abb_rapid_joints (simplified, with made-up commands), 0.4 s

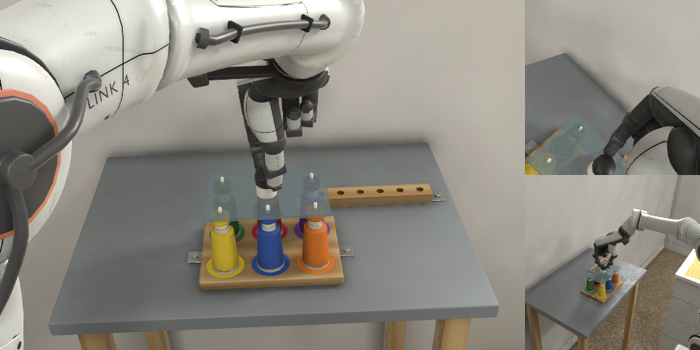R joints 26 10 97 17 56 -72, 639 -166 154, 0 1 -100, 97 25 0, 10, tips 17 45 177, 25 90 179, 10 63 99, -14 59 88, -31 58 79. Torso joints 342. Camera -87 -207 627, 83 6 -55, 4 -100 -5
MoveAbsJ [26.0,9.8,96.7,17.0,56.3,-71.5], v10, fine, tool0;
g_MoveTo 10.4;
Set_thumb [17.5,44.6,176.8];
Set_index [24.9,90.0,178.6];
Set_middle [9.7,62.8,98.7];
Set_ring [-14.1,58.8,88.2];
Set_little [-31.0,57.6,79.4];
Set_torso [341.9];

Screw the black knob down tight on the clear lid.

MoveAbsJ [25.9,9.7,96.7,16.9,56.3,-71.4], v10, fine, tool0;
g_MoveTo 18.0;
Set_thumb [20.4,39.0,175.9];
Set_index [23.0,94.6,177.7];
Set_middle [9.7,62.7,97.9];
Set_ring [-14.3,59.3,87.5];
Set_little [-30.7,57.6,79.5];
